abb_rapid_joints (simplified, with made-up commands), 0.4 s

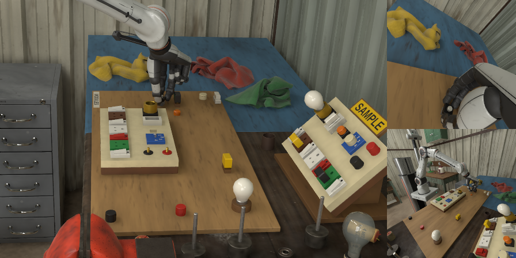R joints -2 25 94 28 47 -83, 701 136 42, 0 0 -100, 69 73 0, 19, tips 21 45 176, 34 84 178, 9 86 177, -14 57 84, -30 58 76. Torso joints 329. Base. Camera 56 -1556 755, 37 83 -41, 92 -38 6
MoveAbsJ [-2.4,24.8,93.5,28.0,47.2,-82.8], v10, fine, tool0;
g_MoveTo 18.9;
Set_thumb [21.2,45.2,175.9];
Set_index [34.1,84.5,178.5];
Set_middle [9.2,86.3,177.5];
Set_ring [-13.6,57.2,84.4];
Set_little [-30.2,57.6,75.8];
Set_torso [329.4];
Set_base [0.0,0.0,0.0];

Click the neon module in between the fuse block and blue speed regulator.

MoveAbsJ [-2.4,23.7,93.6,26.7,47.5,-80.8], v30, fine, tool0;
g_MoveTo 4.2;
Set_thumb [23.1,59.7,171.8];
Set_index [32.6,76.5,176.1];
Set_middle [8.8,80.0,175.1];
Set_ring [-14.6,58.2,80.4];
Set_little [-30.2,58.6,72.8];
Set_base [0.1,-0.1,0.0];
